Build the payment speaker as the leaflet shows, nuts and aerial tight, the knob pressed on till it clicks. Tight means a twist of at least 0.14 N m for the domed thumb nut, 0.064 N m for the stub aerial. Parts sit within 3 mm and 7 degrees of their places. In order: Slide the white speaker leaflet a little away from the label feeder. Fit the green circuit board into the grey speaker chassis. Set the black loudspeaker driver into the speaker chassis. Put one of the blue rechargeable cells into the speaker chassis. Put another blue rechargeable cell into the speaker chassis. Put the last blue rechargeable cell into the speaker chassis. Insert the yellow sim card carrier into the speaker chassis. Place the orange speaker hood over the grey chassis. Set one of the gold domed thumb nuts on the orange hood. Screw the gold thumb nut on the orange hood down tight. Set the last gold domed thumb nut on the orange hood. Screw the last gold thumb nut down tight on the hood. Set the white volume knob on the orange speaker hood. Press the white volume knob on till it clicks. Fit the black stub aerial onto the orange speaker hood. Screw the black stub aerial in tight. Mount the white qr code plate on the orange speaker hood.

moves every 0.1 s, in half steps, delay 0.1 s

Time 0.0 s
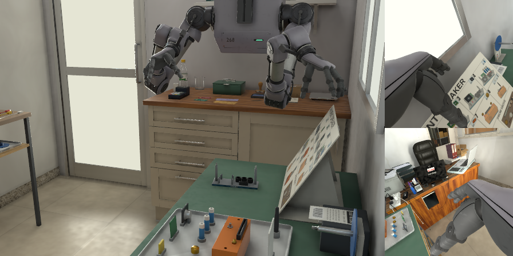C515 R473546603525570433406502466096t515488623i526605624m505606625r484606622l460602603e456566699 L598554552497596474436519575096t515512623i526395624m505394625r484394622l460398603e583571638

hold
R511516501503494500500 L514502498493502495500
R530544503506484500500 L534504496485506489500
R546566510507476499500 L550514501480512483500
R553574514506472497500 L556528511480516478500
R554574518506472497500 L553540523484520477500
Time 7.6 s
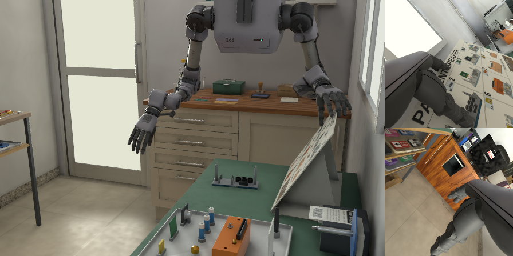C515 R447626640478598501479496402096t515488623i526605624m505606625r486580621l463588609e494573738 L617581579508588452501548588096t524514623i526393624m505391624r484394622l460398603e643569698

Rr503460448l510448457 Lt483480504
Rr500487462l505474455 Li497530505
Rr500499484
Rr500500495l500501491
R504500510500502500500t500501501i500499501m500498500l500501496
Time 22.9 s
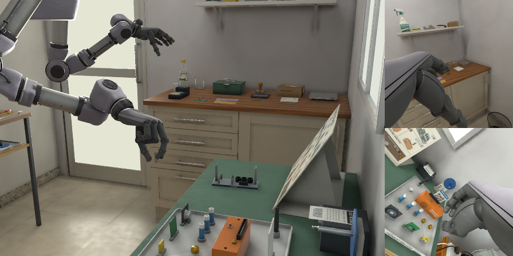C515 R477583490521589460592469477017t515531625i522563625m505562625r489540566l473537560e372525487 L463525690563577507459541418096t515513623i526394624m505393625r484394622l460398603e359544640

B496474531
B496478527
B497483522
B498486517
B498490512
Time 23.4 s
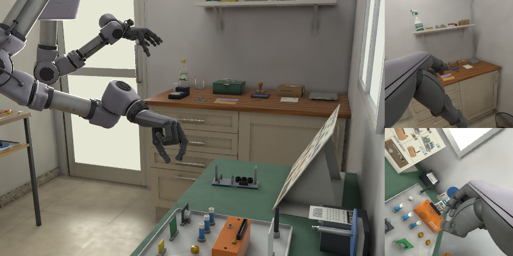C515 R488583488525590463594469487017t515531625i522563625m505562625r489540566l473537560e383525475 L453525685562577514468541414096t515513623i526394624m505393625r484394622l460398603e355544625

B499494508
hold
hold
hold
hold
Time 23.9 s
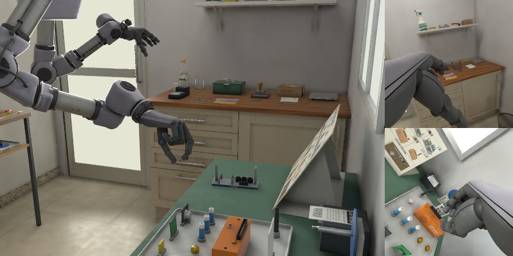C515 R490583488526590464594469489017t515531625i522563625m505562625r489540566l473537560e385525473 L452525685562577515470541414096t515513623i526394624m505393625r484394622l460398603e355544624

hold
R486530488503508489500
R471564477508514479500
R453590475512512478500
R447602477517506480500
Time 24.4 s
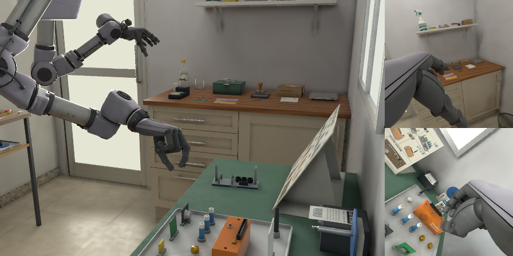C515 R486592485532588465590460482017t515531625i522563625m505562625r489540566l473537560e383525474 L452525685562577515470541414096t515513623i526394624m505393625r484394622l460398603e355544623

R451588485518502487500
R462566488515500492500
R482532495509500498500
hold
R500500500
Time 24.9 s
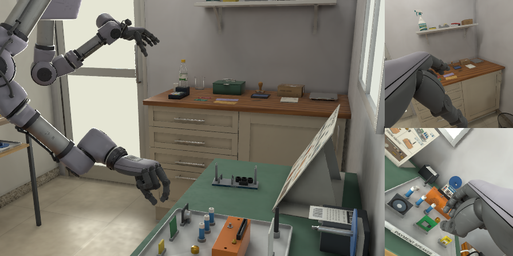C515 R477610482539588474586455475017t515531625i522563625m505562625r489540566l473537560e383525474 L452525685562577515470541414096t515513623i526394624m505393625r484394622l460398603e355544623

hold
R503500497503502503500
R521506487509508519500
R537514475515512535500
R543520482522506542500
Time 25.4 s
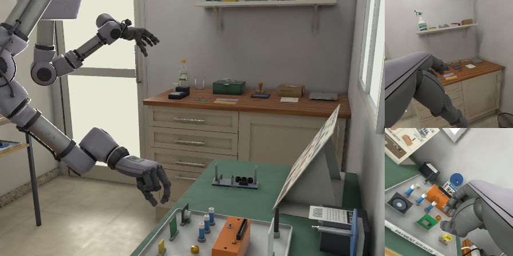C515 R479611480529593477588464470017t515531625i522563625m505562625r489540566l473537560e386526472 L451525685562577515470541414096t515513623i526394624m505393625r484394622l460398603e355544624

R538526498532496544500
R531528507532492536500
R519528510522494521500
R507532505511498509500t500503500i500498500m500498500
R499534501t500506500i500495500m500495500
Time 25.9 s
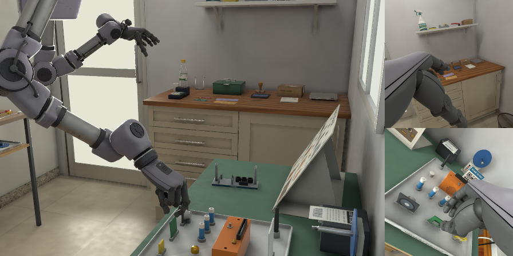C515 R486619480500600500595500469016t515531625i522563625m505562625r489540566l473537560e396528470 L452525684562577515470541414096t515513623i526394624m505393625r484394622l460398603e355544623

R500528500500500500500
R500516500t500505500i500495500m500495500
R500504500t500505500i500495500m500495500
Rt500505500i500495500m500495500
Rt500505500i499494500m500495500
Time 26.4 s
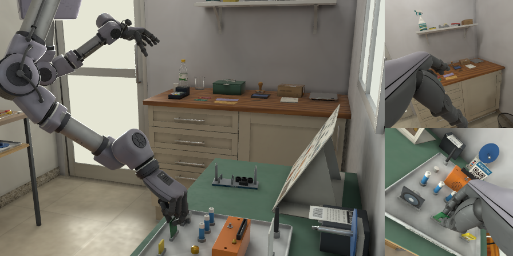C515 R486624481500600500595500469001t515539625i521556626m505555626r489540566l473537560e397530472 L452525684562577515470541414096t515513623i526394624m505393625r484394622l460398603e355544623

Rt501507498i500497499m500498499l500500499
Rt502514494i500495497m500495496r500500497l500500498
Rt503521490i499492495m500492494l500500497
Ri499491496m500491495r500500497
Rt502518492i499490496m500490495r500500497l500500498
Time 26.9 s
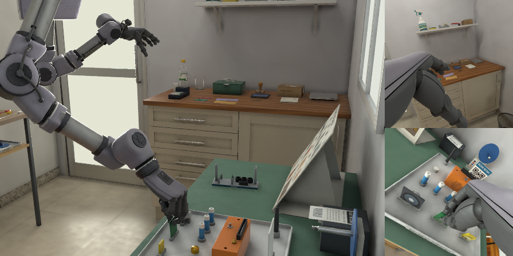C515 R486624481500600500595500469000t515542624i521554625m505554625r489540563l473537557e397530472 L452525685562577515470541414096t515513623i526394624m505393625r484394622l460398603e355544623

Rt502518493l500500498
R501500501r500500497l500500498
R506498500
R506498500i499490496r500501497l500501498
hold
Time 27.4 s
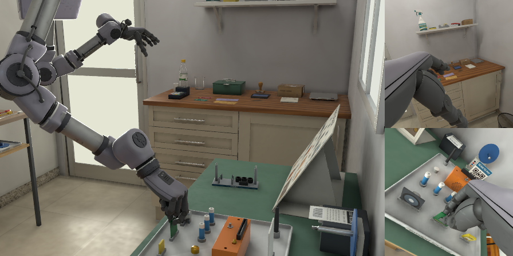C515 R487624481500600500595500469000t515542624i521554625m505554625r489540559l473537555e398530472 L452525685562577515470541414096t515513623i526394624m505393625r484394622l460398603e355544623

hold
R501494501r500501498l500501498
R501470501
R503444506497498500500
R510432523494492500500
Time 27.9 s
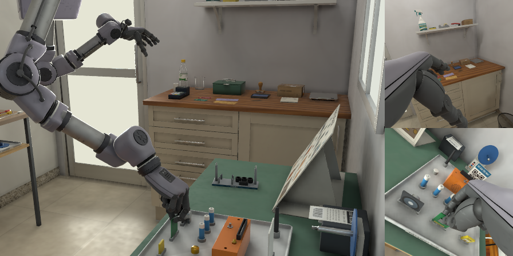C515 R487619481500600500595500469000t514542624i521554625m505553624r488542556l472539552e396528469 L452525685562577515470541414096t515513623i526394624m505393625r484394622l460398603e355544624

R519434548493486501500t504519492m500492496r500501500l500501499
R533450581489476499500
R543468604484468501500
R549480617486460502500
R551484616490454504500
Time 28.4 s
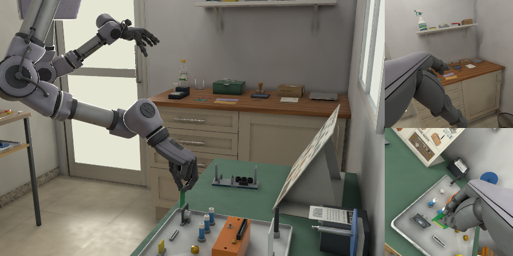C515 R495605500501599490599498490000t515542624i521554625m505553624r488543556l472540551e397536484 L452525685562577515470541414096t515513623i526394624m505393625r484394622l460398603e355544623

R549486614494450505500
R549488614498446507500
R549492614500440503500
R547496611501434499500
R546500614505430493500
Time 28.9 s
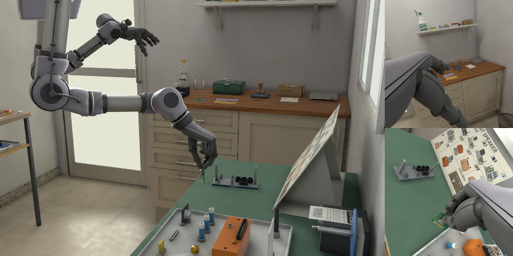C515 R508602532504599487592502540000t515542624i521554625m505553624r488543556l472540551e409545507 L452525684562577515470541414096t515513623i526394624m505393625r484394622l460398603e355544623

R547504609506428492500
R545508607506428495500
R546510604506428497500
R546514602504428502500
R543518590503434506500
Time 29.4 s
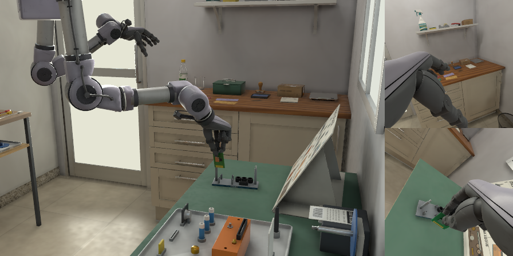C515 R521604562514599498546495588000t515542624i521554625m505553624r488543556l472540551e432545521 L452525685562577515470541414096t515513623i526394624m505393625r484394622l460398603e355544623

R532530568501450504500
R519542542501468504500
R506550516500484503500
R504546504500494500500
R500528500
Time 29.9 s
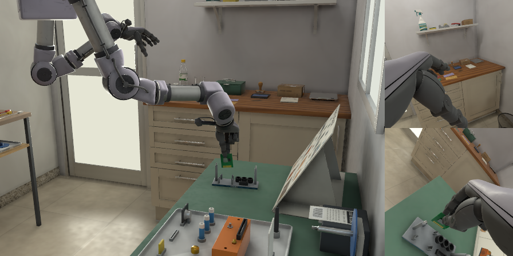C515 R527614576511599502514496599000t515542624i521554625m505553624r488543556l472540551e449540530 L452525685562577515470541414096t515513623i526394624m505393625r484394622l460398603e355544623

hold
hold
hold
R499502496500502500500
R499504493501506499500
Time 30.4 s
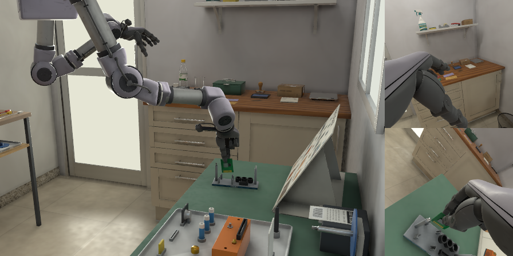C515 R527616576511599503514496599000t515542624i521554625m505553624r488543556l472540551e449540529 L452525685562577515470541414096t515513623i526394624m505393625r484394622l460398603e355544623

R500506492501508499500
R502508496
R503508500
R501510501
R497510500
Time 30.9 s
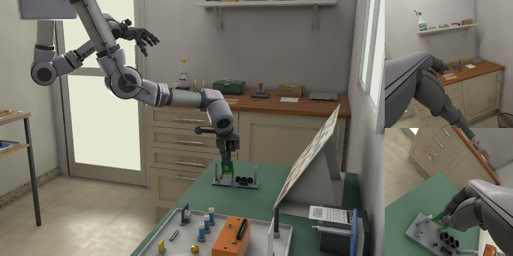C515 R527618575512599503518495598000t515542624i521554625m505553624r488543556l472540551e449540529 L452525685562577515470541414096t515513623i526394624m505393625r484394622l460398603e355544623

R497506500501500501500
R500506500501500504500
R504508499501500507500
R500500500500500500500
hold
